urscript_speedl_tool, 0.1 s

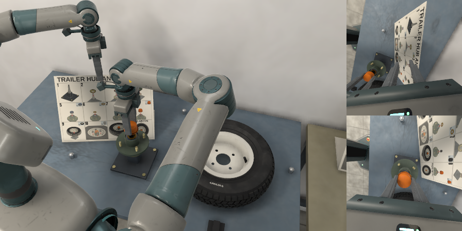R -156 866 774, 0 100 -1, 25 1 97, 45. L -290 765 966, 0 100 -1, -24 1 97, 37. Base. Camera 1086, 0 72 69, 100 -1 0

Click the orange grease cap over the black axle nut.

speedl(in_tool([-0.004, -0.002, 0.045, 0.00, 0.00, 0.00]), a=5) # right
rq_move(184) # right
speedl(in_tool([0.000, 0.000, 0.000, 0.00, 0.00, 0.00]), a=5) # left
rq_move(182) # left
set_base([0.000, 0.000, 0.00])
